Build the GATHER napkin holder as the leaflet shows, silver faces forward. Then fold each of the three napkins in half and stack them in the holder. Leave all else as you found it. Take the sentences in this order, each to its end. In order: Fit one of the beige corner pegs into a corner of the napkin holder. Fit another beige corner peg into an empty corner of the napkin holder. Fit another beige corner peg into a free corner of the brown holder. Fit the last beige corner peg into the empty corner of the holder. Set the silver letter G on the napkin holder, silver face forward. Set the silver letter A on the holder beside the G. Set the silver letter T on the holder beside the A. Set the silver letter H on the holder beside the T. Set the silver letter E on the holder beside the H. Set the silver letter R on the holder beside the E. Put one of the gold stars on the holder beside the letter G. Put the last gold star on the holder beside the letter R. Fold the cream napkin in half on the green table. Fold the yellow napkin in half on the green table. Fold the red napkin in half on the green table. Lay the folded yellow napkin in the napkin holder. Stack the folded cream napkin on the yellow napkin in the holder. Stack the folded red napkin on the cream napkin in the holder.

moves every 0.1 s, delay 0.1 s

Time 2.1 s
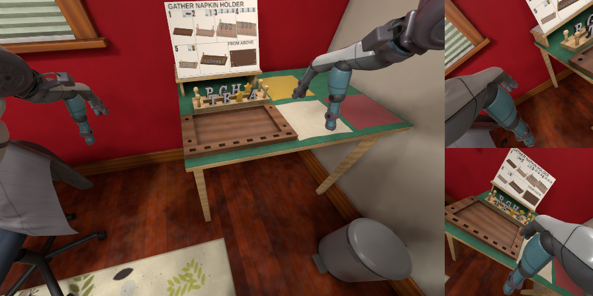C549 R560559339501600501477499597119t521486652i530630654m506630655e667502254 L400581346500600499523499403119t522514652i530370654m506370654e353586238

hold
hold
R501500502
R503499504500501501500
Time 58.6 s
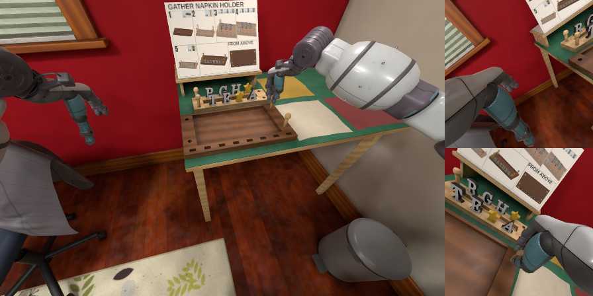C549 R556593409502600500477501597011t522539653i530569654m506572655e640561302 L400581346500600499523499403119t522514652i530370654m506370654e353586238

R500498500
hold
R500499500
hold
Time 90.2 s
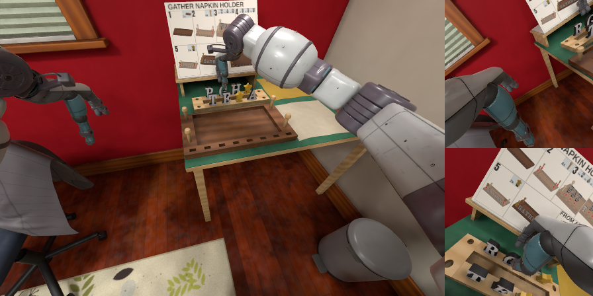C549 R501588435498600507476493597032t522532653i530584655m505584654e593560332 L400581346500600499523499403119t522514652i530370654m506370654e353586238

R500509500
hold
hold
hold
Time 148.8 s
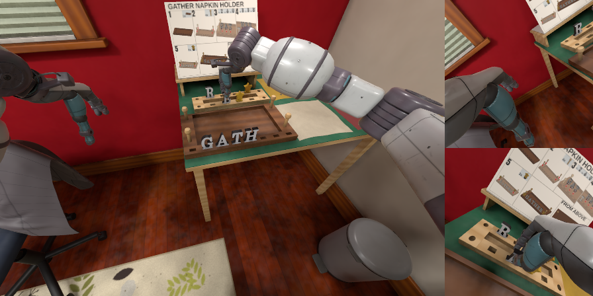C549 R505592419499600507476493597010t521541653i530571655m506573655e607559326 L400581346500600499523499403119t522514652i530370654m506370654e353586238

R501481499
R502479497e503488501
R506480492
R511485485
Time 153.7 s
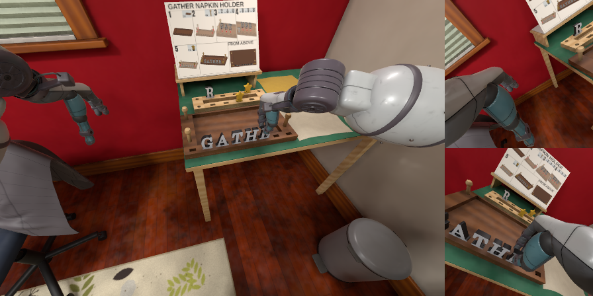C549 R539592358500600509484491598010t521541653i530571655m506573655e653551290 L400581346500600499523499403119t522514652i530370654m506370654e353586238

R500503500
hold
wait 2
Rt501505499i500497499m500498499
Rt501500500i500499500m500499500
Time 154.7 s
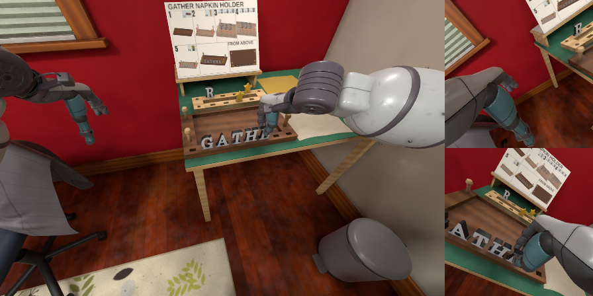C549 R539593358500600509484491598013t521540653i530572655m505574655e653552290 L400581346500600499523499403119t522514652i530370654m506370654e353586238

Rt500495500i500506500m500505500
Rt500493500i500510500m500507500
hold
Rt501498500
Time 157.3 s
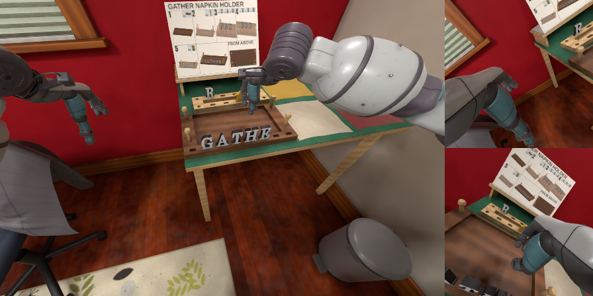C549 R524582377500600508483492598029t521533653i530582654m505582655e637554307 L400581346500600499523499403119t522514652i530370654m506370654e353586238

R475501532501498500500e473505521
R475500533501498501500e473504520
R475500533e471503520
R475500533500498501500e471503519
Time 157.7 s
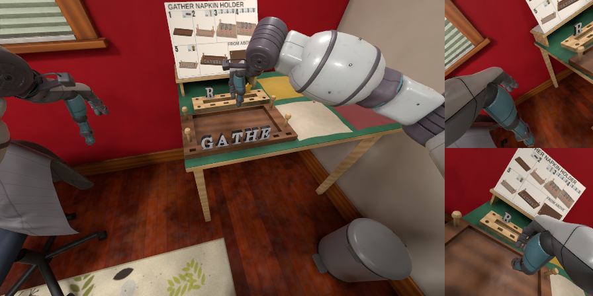C549 R514582391499600507480493598029t521533653i530582654m505582655e625555316 L400581346500600499523499403119t522514652i530370654m506370654e353586238

R475500533e471502518
R475500534501498500500e471501517
R475500533501498500500e469500517
R476500532e470500515
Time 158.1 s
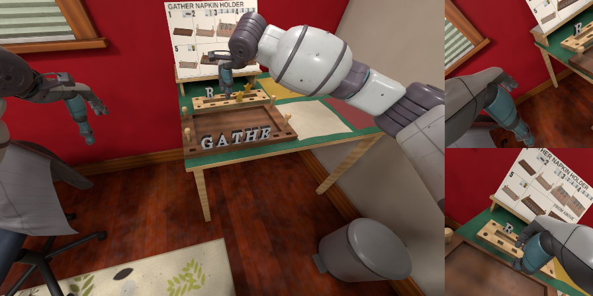C549 R504582405499600507477493597029t521533653i530582654m505582655e613555324 L400581346500600499523499403119t522514652i530370654m506370654e353586238

R477500531e470499514
R478500530
R478500529
R479500528
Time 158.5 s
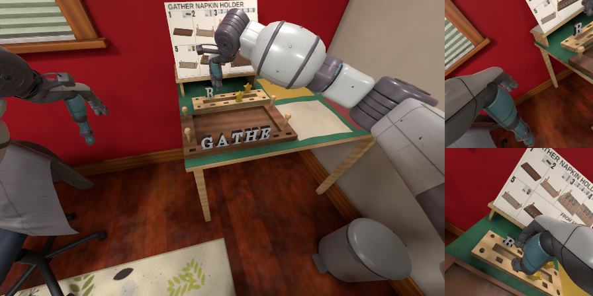C549 R494582417499600506476494597029t521533653i530582654m505582655e600555331 L400581346500600499523499403119t522514652i530370654m506370654e353586238

R480501526
R482502523
R486507519e481499506
R490513515e487501503
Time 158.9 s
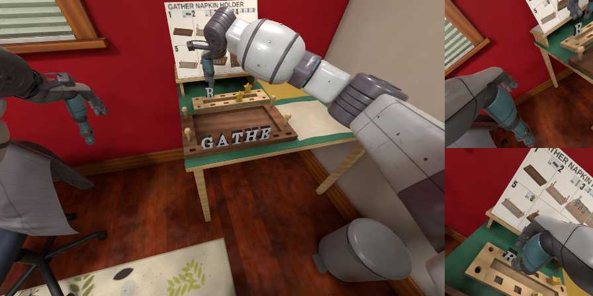C549 R487583427499600506476494597029t521533653i530582654m505582655e587555335 L400581346500600499523499403119t522514652i530370654m506370654e353586238

R495518508
R498518503
R500518500
R500514500
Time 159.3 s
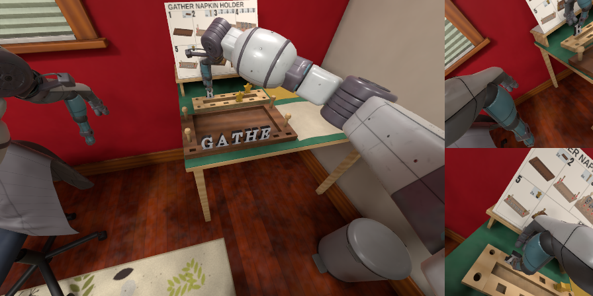C549 R484590431499600507476493597029t521533653i530582654m505582655e583556336 L400581346500600499523499403119t522514652i530370654m506370654e353586238

R500508500
hold
R500500500
hold
Rt500502500m500498500
Rt500505500i500496500m500494500
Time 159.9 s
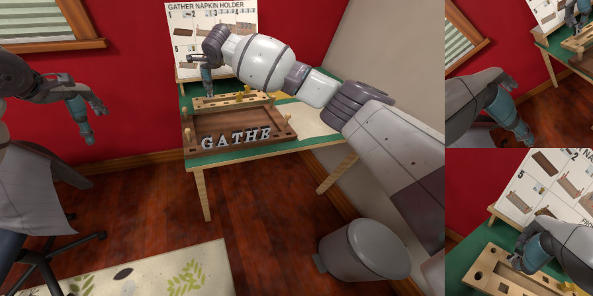C548 R484593431499600507476493597029t521533653i530582654m505582655e584559335 L400581346500600499523499403119t522514652i530370654m506370654e353586238

R500499499t500505500
Rt500505500i500496500m500494500
Rt500504500i500496500m500494500
Rt500504500i500496500m500494500
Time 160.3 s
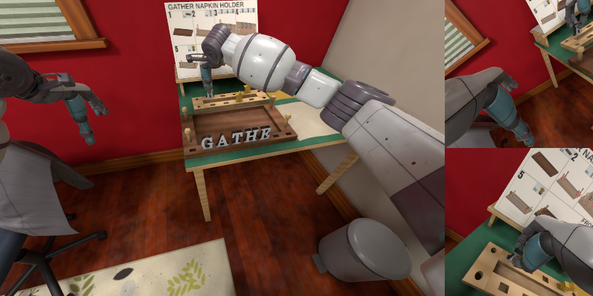C549 R484592431499600507476493597018t522539653i530578654m505576655e584559335 L400581346500600499523499403119t522514652i530370654m506370654e353586238

Rt500504500i500496500m500494499
Rt499500500i500496500m500499499
Ri500496500
Rt500505498i500499499m501498499
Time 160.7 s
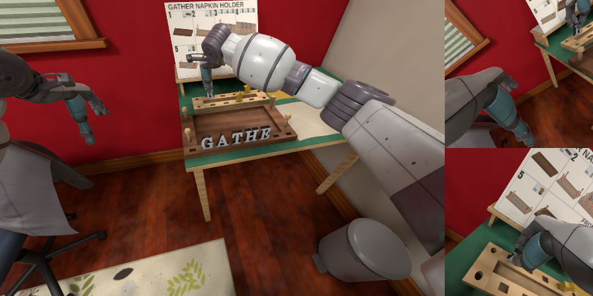C549 R484592431499600507476493597012t522540654i530574655m505571655e584559335 L400581346500600499523499403119t522514652i530370654m506370654e353586238

Rt501509498i500499499m501496499
Rt501512497i500497499m500495499
hold
Rt501509497i499495498m500495498
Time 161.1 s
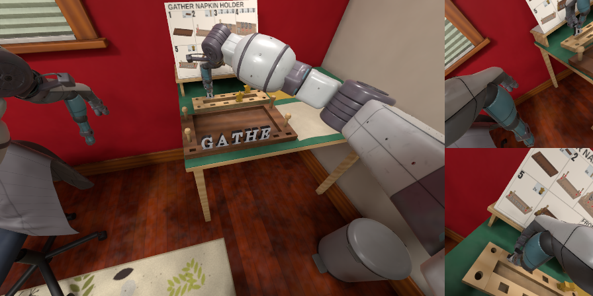C549 R484592431499600507476493597010t522543653i530574654m506571655e584559335 L400581346500600499523499403119t522514652i530370654m506370654e353586238

hold
R500499500
R500495500
R500489500
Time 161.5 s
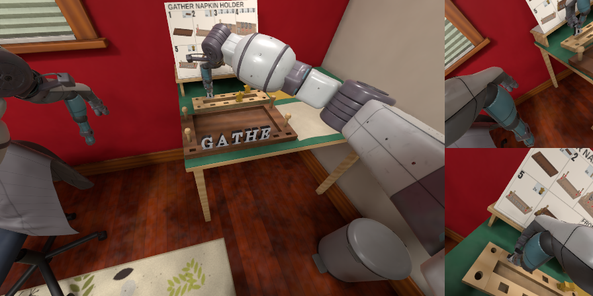C549 R484592431499600507476493597010t522543653i529574654m505571655e584559335 L400581346500600499523499403119t522514652i530370654m506370654e353586238

R500485500
R500483500
R501481498
R503480495e505489501
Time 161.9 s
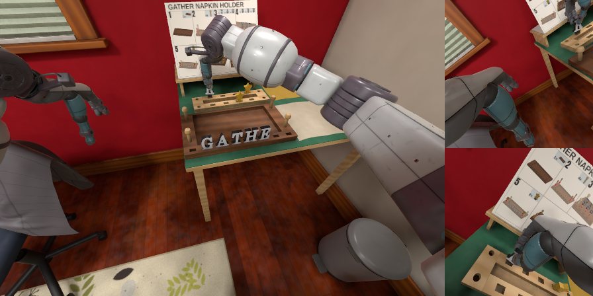C549 R484586431499600507476493597009t522543653i529574654m505570655e584557336 L400581346500600499523499403119t522514652i530370654m506370654e353586238

R508484489e512491499
R512489484e518495496
R516494480
R517497477
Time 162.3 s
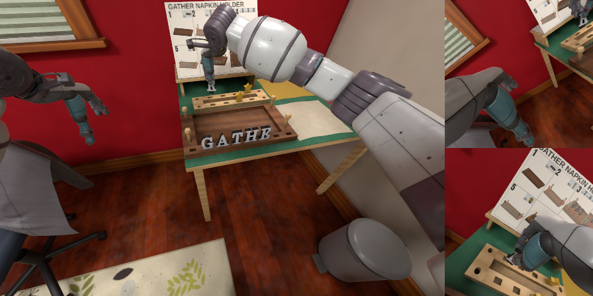C549 R487580426499600508476492597009t522543653i529574654m505570655e588553335 L400581346500600499523499403119t522514652i530370654m506370654e353586238

R518500475499499500500
R519500474499498500500
R522500474499498500500
R524500474499498500500t500509498e531499487
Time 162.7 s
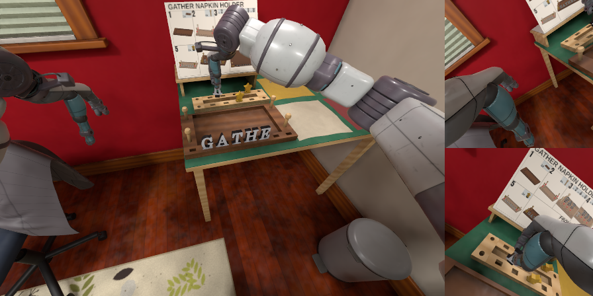C549 R495580415498600508475492596009t522543653i529574654m505570655e599555331 L400581346500600499523499403119t522514652i530370654m506370654e353586238

R526501474499498500500e533498485
R528501475499498500500e532498484
R531501477498498500500
R532500479498498500500
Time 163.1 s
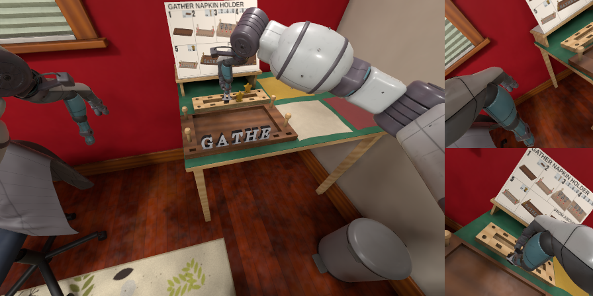C549 R506580404498600508472492596009t522542653i529574654m505570655e613555325 L400581346500600499523499403119t522514652i530370654m506370654e353586238

R533501479499498500500
R533501479499498500500
R533501479499498500500
R533500479499498500500e533492475
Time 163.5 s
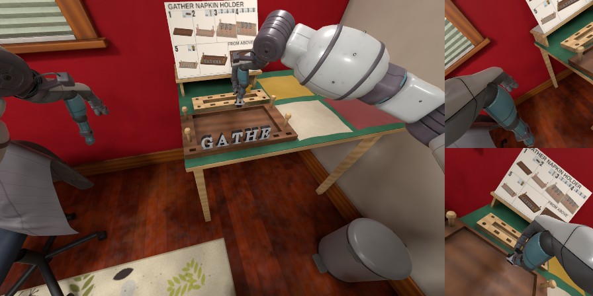C549 R519580395498600507470493595009t522543653i529574654m505570655e627555316 L400581346500600499523499403119t522514652i530370654m506370654e353586238

R533501479499498500500
R532500480499498500500
R531501480499498500500
R530500481499498500500
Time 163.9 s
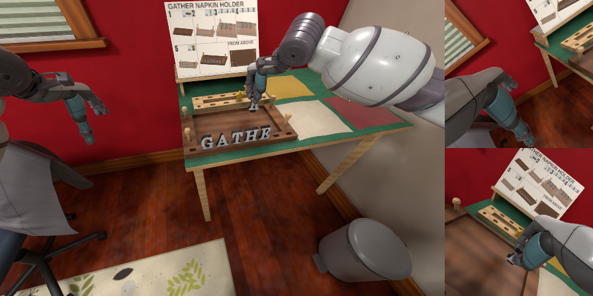C549 R533580387498600507467493594009t522542653i529574654m505570655e640552305 L400581346500600499523499403119t522514652i530370654m506370654e353586238

R529501480499498499500
R526501480499498500500
R522501478
R518501477
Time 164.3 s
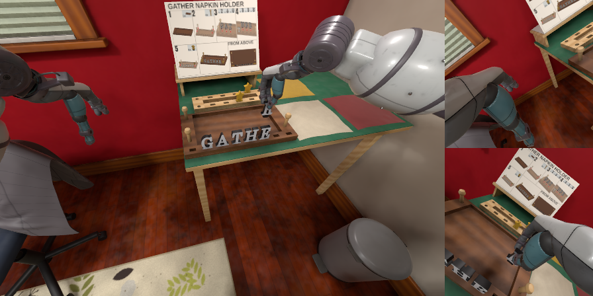C549 R544581378498600506464493593009t522542653i529574654m505570655e651549293 L400581346500600499523499403119t522514652i530370654m506370654e353586238

R513501475
R510501476t499509497e515489479
R507502477
R506502479
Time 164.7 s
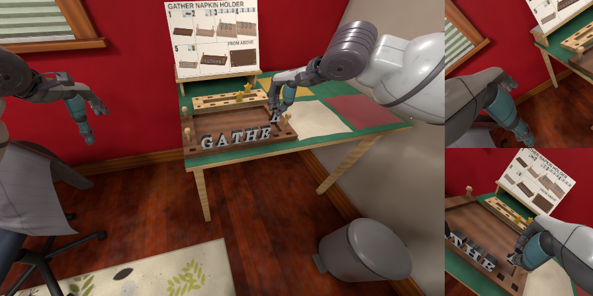C549 R549581369498600506464493593009t522543653i529574654m505570655e658545283 L400581346500600499523499403119t522514652i530370654m506370654e353586238

R504503481
R504505485
R502508491
R501510496
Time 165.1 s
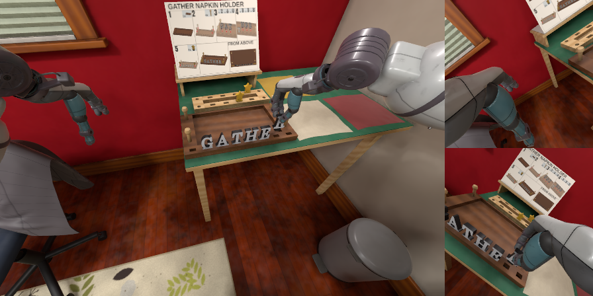C548 R551582361498600506464494593009t522542653i529574654m505570655e662543277 L400581346500600499523499403119t522514652i530370654m506370654e353586238

R500507499
hold
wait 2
R500501500500500499500
R499503500500499498500
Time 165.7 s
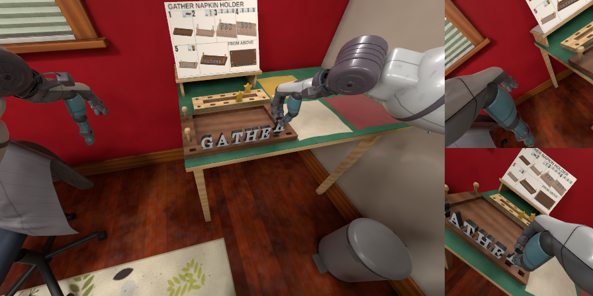C549 R551585360498600506464494593009t522542653i529574654m505570655e662543276 L400581346500600499523499403119t522514652i530370654m506370654e353586238

R499504500501499497500
R499505500501499497500
R499505499501499497500
R499505499
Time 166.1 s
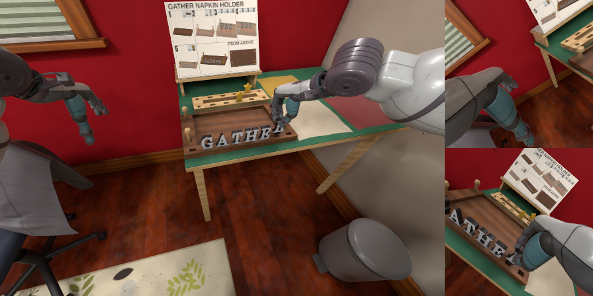C549 R551587360501600507463494593009t522542653i529574654m505570655e661544277 L400581346500600499523499403119t522514652i530370654m506370654e353586238

R500504500
R500503500
R500503500
R500503500
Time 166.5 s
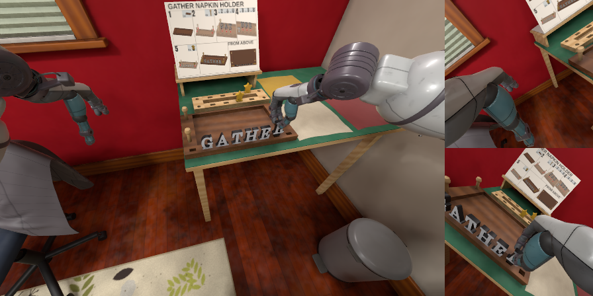C549 R551588360503600507462495592009t522542653i529574654m505570655e661544278 L400581346500600499523499403119t522514652i530370654m506370654e353586238

R500503500
R500503500
R500504500
R500504500
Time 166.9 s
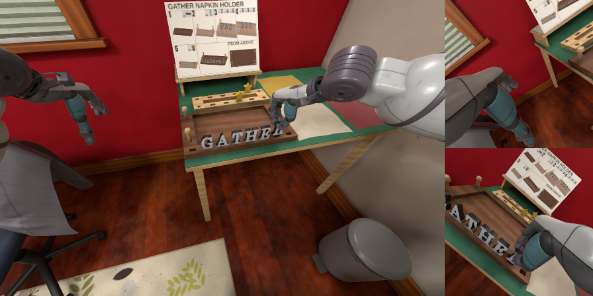C549 R551590360503600507462495593009t522542653i529574654m505570655e661545278 L400581346500600499523499403119t522514652i530370654m506370654e353586238

R500503500
R500503500
R500503500
R500504500
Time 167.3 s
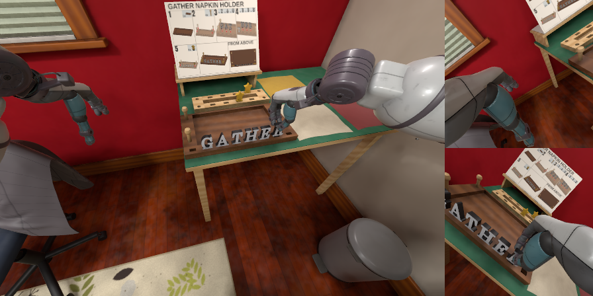C549 R551591360503600507462495592009t522542653i529574654m505570655e661545278 L400581346500600499523499403119t522514652i530370654m506370654e353586238

R500504500
R500504500
hold
hold
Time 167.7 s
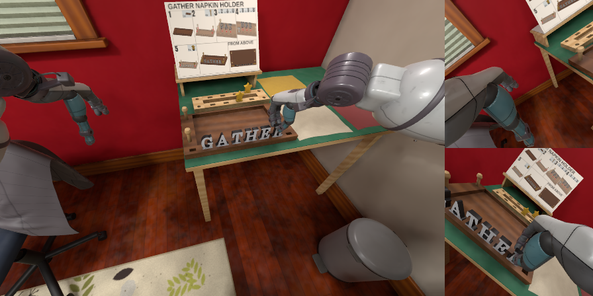C549 R551593360503600507462494592009t521543653i529574654m505570655e661545277 L400581346500600499523499403119t522514652i530370654m506370654e353586238

hold
R500502500
hold
R500500500
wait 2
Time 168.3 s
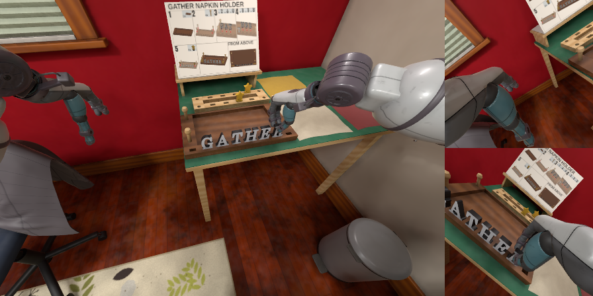C549 R551593360503600507462494592009t521543653i529574654m505570655e661546277 L400581346500600499523499403119t522514652i530370654m506370654e353586238

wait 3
Rt500508498i501496499
Rt500504499i500498500m500498499
Rt500499500i499500500m500501500
Ri499500500
Ri500501500
Rt500499500i500501500m500501500
Ri500502500m500502500
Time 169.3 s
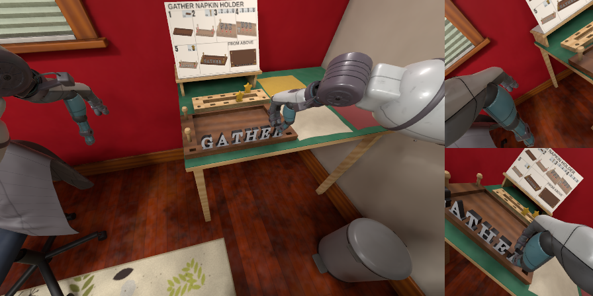C549 R551593360503600507462494592012t521541653i529575654m505572655e661546277 L400581346500600499523499403119t522514652i530370654m506370654e353586238

Rt500494500i500505500m500506500
Rt500493500i501508500m500510500
Rt500495500i501506500
Ri500502500
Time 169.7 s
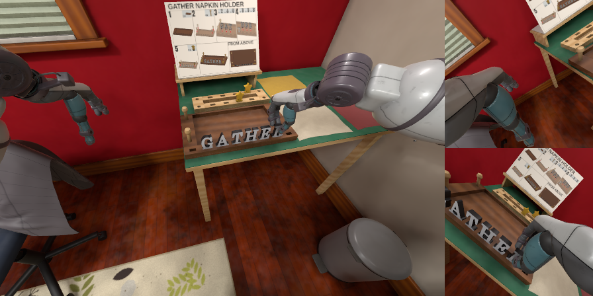C549 R551593360503600507462495592023t521536653i529580654m505578655e661546277 L400581346500600499523499403119t522514652i530370654m506370654e353586238

Ri500499500
hold
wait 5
R500494500
R500488500
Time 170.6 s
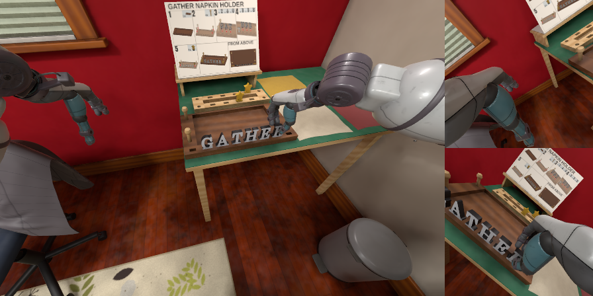C549 R551593360503600507462494592028t521534653i530582654m505582655e661546277 L400581346500600499523499403119t522514652i530370654m506370654e353586238

R500482500
R499481502
R496482508
R492484515
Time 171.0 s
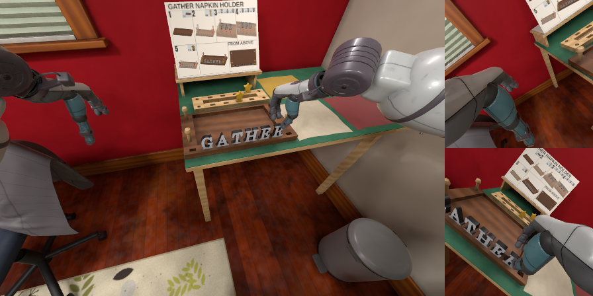C548 R551585361503600507462494592028t521534653i530582654m505582655e661545278 L400581346500600499523499403119t522514652i530370654m506370654e353586238

R489491523
R486497528501501500500
R485500531501502501500
R484500533502503502500e481508525
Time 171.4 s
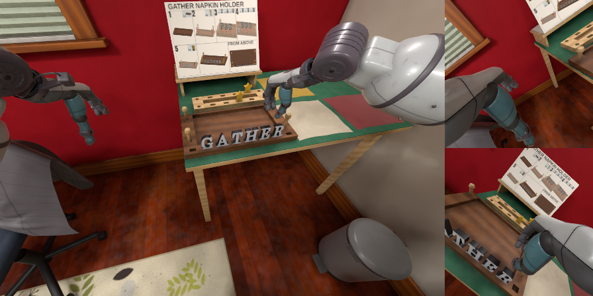C549 R546582371502600507463494593028t521534653i530582654m505582655e656547286 L400581346500600499523499403119t522514652i530370654m506370654e353586238

R483500535503503502500e480507525
R482500535503504502500
R482500536503504502500
R482501537503504502500
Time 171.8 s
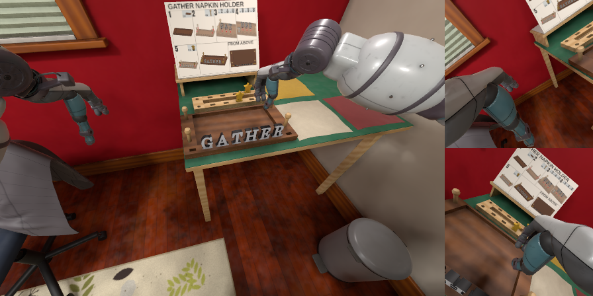C549 R539582385500600509468491594028t521534653i530582654m505583655e647551297 L400581346500600499523499403119t522514652i530370654m506370654e353586238

R481501538503504502500
R481500538503504502500e475507523
R482500537504504502500e476505521
R482500536503503502500e476505520
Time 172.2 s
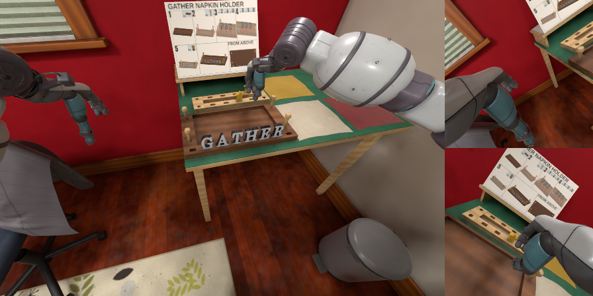C549 R531582401498599512474487596028t521534653i530582654m505583655e636555307 L400581346500600499523499403119t522514652i530370654m506370654e353586238

R483501535503502501500e474505520
R483500534
R484503532
R486506528
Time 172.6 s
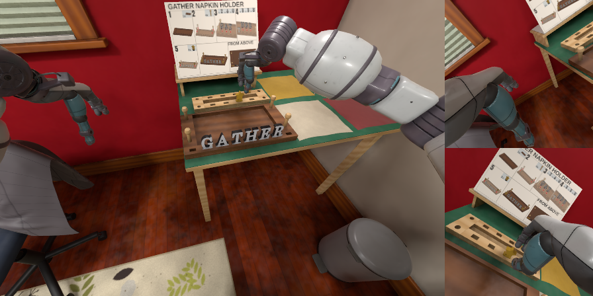C549 R524582415497599515476485596028t521534653i530582654m505583655e626557316 L400581346500600499523499403119t522514652i530370654m506370654e353586238

R491514519
R496521510
R499524504e500508498
R500522501
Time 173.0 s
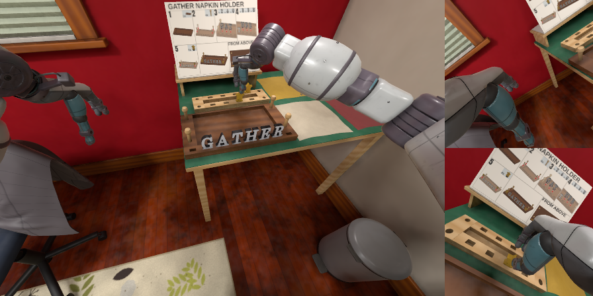C549 R521589422497599515476485596028t521534653i530582654m505583655e619560320 L400581346500600499523499403119t522514652i530370654m506370654e353586238

R500519500
R500516499
R500509499
hold
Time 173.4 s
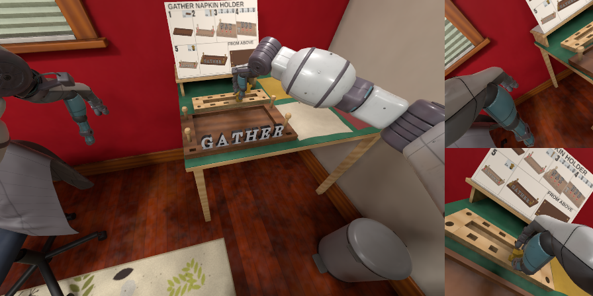C549 R521595422497599515476484596028t521534653i530582654m505583655e619563319 L400581346500600499523499403119t522514652i530370654m506370654e353586238

hold
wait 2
Rt500503500i500498500m501495499
R500500501t500505500i500496500m501494499
Rm500494499
